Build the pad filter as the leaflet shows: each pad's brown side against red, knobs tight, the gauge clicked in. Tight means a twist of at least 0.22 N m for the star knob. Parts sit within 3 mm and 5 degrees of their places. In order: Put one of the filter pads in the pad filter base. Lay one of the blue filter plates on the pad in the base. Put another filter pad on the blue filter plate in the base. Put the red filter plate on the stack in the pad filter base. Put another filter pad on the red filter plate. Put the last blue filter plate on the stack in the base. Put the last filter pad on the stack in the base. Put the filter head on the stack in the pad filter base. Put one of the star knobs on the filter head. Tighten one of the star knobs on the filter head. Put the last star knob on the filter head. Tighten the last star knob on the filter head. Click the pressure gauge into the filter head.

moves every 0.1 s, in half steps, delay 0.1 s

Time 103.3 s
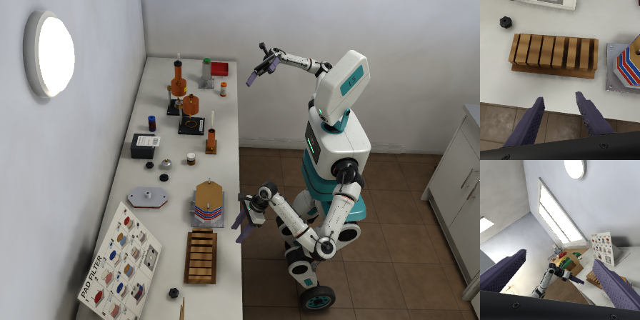C543 R535767677466480408442582503128e632798752 L525865525461591489473500596060e605836492

R382504482440510441500e435508508
R368534486440514429500e434510504
R367564487443514421500 L500500500
R377584488452516418500
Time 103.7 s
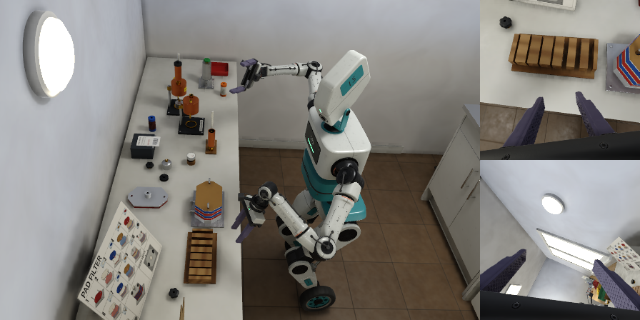C543 R507777674443468425491594466128e617801753 L525865525461591489473500596060e605836492

R395586488459516418500
R418578486463514422500
R436568486468514426500
R452562489471516429500
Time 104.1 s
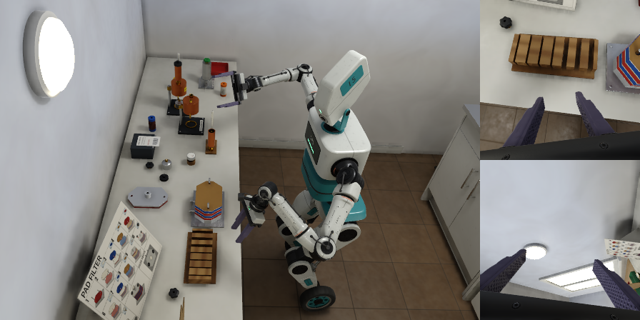C543 R490794670422489438536572441128e607805752 L525865525461591489473500596060e605836492

R466562487471516432500
R479564485474516434500
R490568484476518435500
R504572483479520435500e466502490 Le499500502
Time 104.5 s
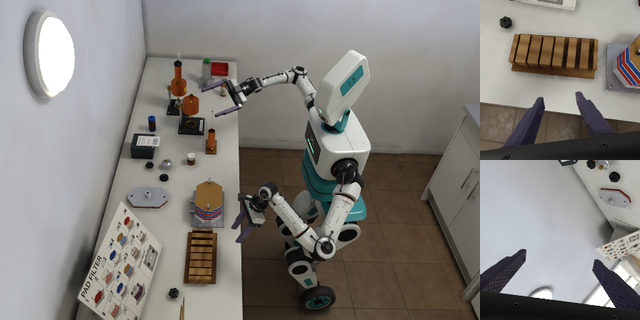C543 R486806667417514446555539426128e599808751 L525865525461591489473500596060e605836492

R516574484482520438500
R527568486486520442500
R536570491491522443500
R545564496495524446500
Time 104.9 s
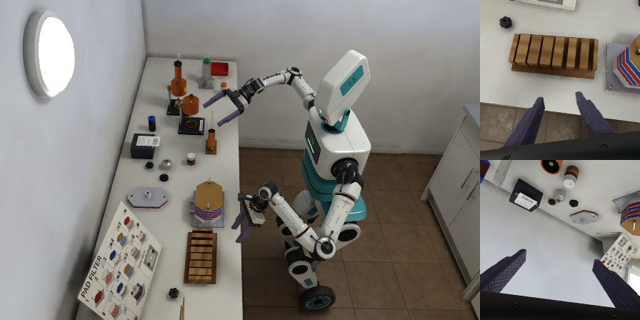C543 R491822664423546456552505415128e592809749 L525865525461591489473500596060e605837492

R551558498497524451500e468492489
R554550504502524454500e471488488 Le501496498
R556544511503524459500
R555538515505524463500
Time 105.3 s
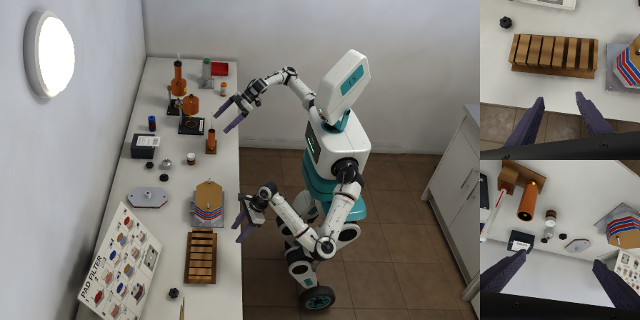C543 R503833665436570469534490406128e586807746 L525865525461591489473500596060e606836492

R553530518509522468500
R553524521510520472500
R549518523512520476500
R543514523512518479500
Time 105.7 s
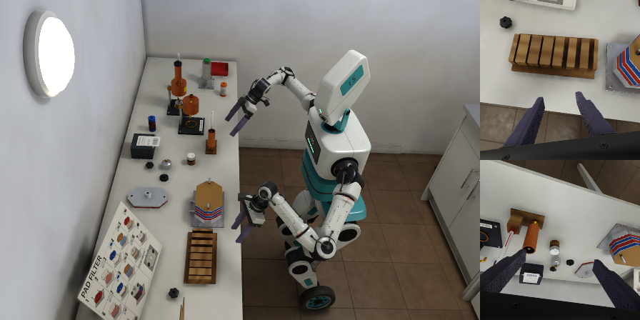C543 R516839670450585486513492401128e582806744 L525865525461591489473500596060e605836492

R537510521511516483500
R533506520509514486500
R527504518509512489500
R520502514508508491500
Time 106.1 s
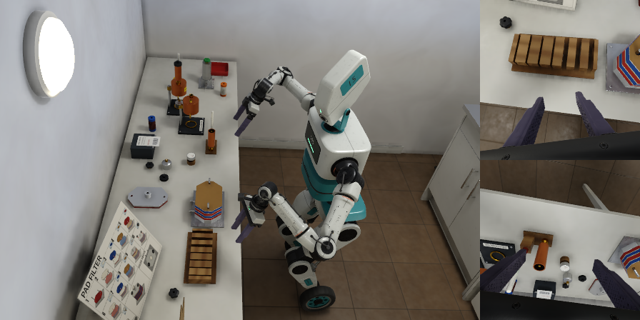C543 R523840674457590497503498400128e579805742 L525865525461591489473500596060e605836492

R515500510505506494500
R509500508503504497500e500490497
R503500503501502498500
hold
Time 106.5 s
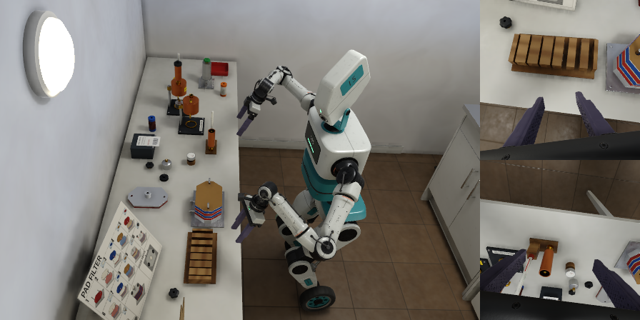C543 R524840675459591500500500400128e578803742 L525865525461591489473500596060e606836492

hold
hold
R500498500 L500498500
R500490500e500488500 L500488500e500492500
R500474500e500472500 L500472500e500476500
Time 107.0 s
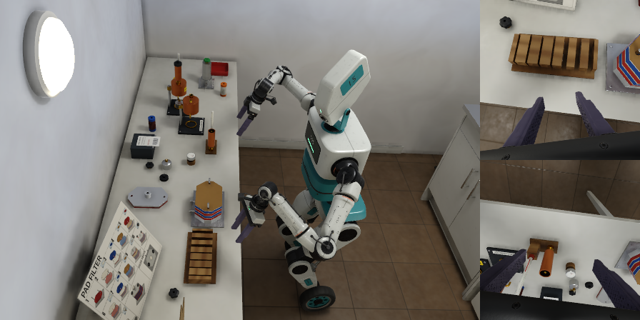C543 R524840675459591500500500400128e578802742 L525865525461591489473500596060e605835492

R500458500e500460500 L500458500e500462500
R500448500e498456499 L500448500e497454500
R500448500e497454497 L500450500e497454500
R500454500e498456499 L500456500e500458500
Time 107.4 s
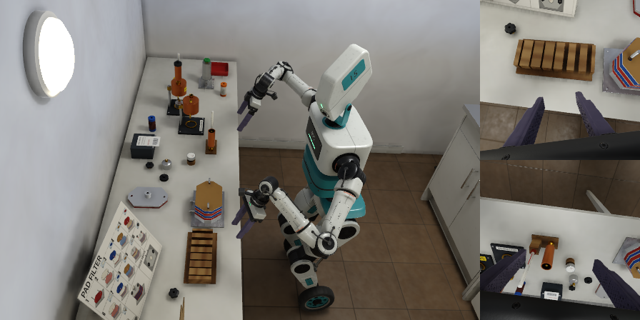C543 R524830675459591500500500400128e577793741 L525855524461591489473500596060e605826492

R500458500e500458500 L500458500e500458500
R500460500e500458500 L500460500e500458500
R500464500e502460501 L500464500e503460500
R500474500e503464503 L500474500e507464498
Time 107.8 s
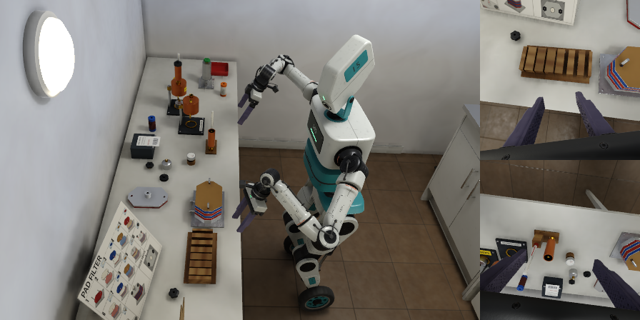C543 R524820675459591500500500400128e577784741 L525845525461591489473500596060e605817492

hold
hold
hold
R500498500
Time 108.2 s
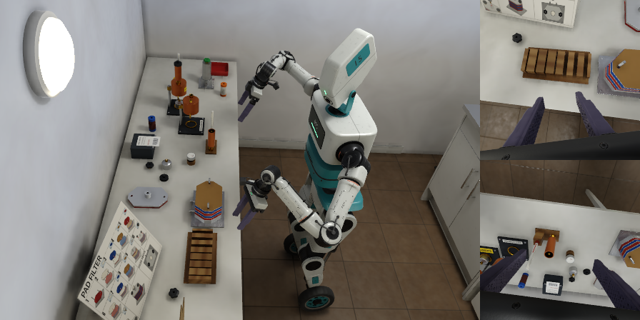C543 R524818675459591500500500400128e578781742 L525843525461591489473500596060e606814492

hold
B501500502
B507500510
B518500525
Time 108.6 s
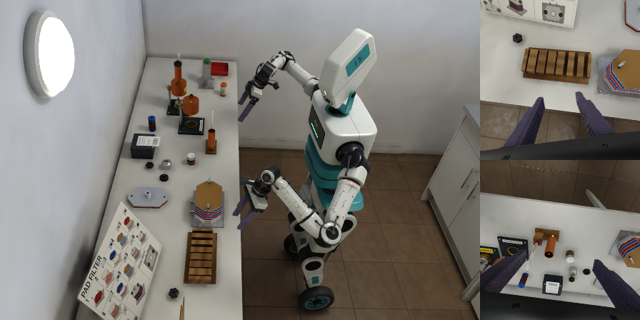C543 R523818674459591499502500400128e576781741 L525843523461591488471500596060e606814491

L497502497 B531501542
R494502495 L498504496 B541502555
B547503562
B548503566
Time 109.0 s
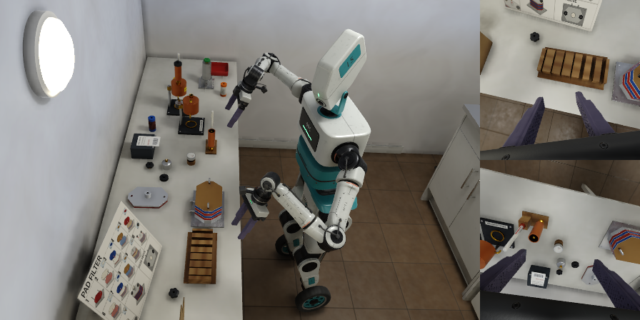C543 R503818655460591494515500401128e541781725 L525843506463591483459500591060e610814484

B547503565
L502500499 B543502559
B535502548
B524501534
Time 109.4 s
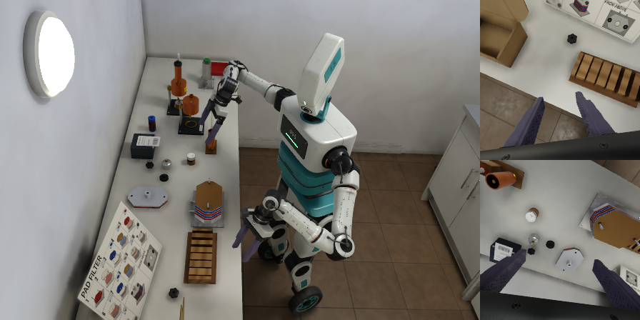C543 R479818623462591487533500406128e505781701 L529843481467591477443500582060e617814476

L501496502 B512500517
R503498505 L500496504
R501498506 L498498505
hold
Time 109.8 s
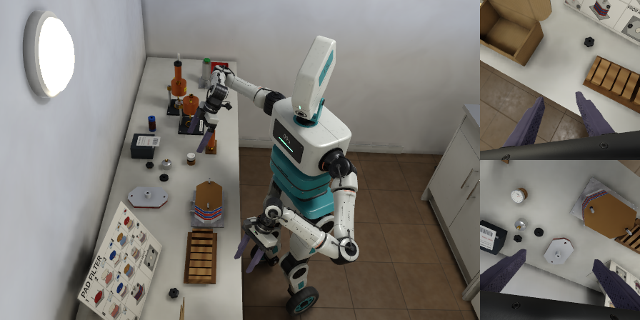C543 R474818616462591485537500407128e500781697 L530843476468591475439500579060e617814475

hold
hold
hold
R497502499
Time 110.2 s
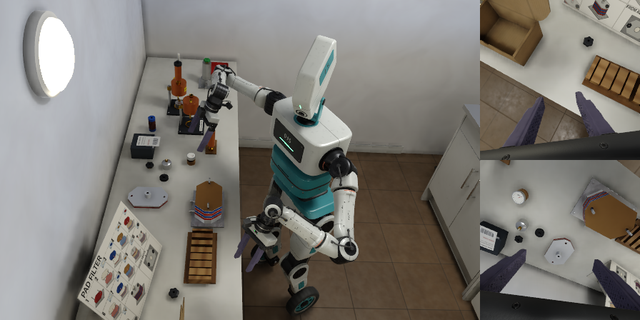C543 R474818616462591485537500407128e500781697 L530843476468591475439500579060e617814475

R485516492500504500500
R471534484500510500460
R455554476500514500460
R444564471500516500460
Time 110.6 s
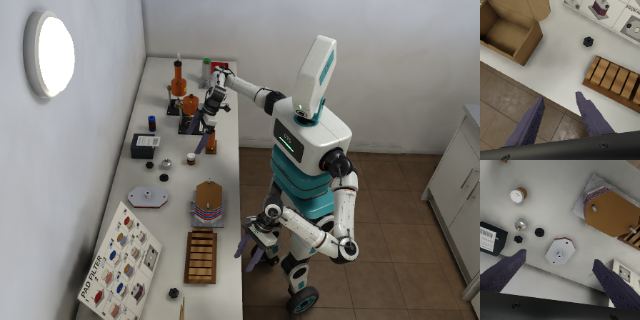C543 R470823613462591487532500405128e497784693 L530843476468591475439500579060e617814475

R438570470500518500460
R435572469498520501460
R435572469499520503472
R435572469501520502500
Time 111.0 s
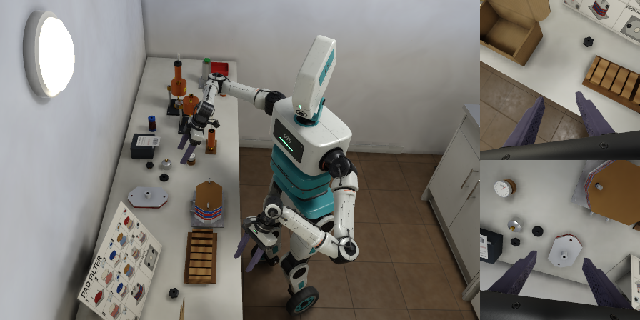C543 R456839607461592492519500402071e492790684 L530843476468591475439500579060e617814475

R437572468500520500500e481520451
R437572468498518501500
R435570469499518503500
R437570468499520503500
